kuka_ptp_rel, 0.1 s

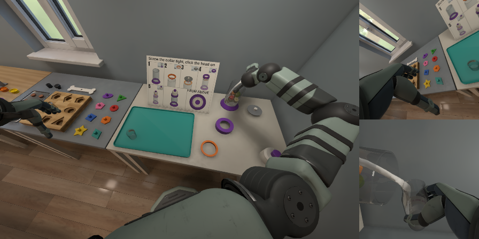R joints 113 78 71 95 52 62 -91, 521 -607 224, 1 -79 -61, 91 -25 34, 49, tips 14 8 104, 17 69 105, 3 70 105, -10 68 102. L joints 161 54 47 118 69 -11 -31, 462 278 299, 0 -1 -100, -100 0 0, 81, tips 13 10 103, 18 -89 104, 3 -89 105, -11 -90 102. Torso joints 669. Base. Head -20 54. Camera 122 -26 612, 55 -20 -81, -34 -94 0

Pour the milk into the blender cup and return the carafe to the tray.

R: PTP_REL {A1 -0.07, A2 -0.45, A3 -0.46, A4 0.31, A5 -0.18, A6 1.33, A7 -0.50}
R: GRIP(34.1)
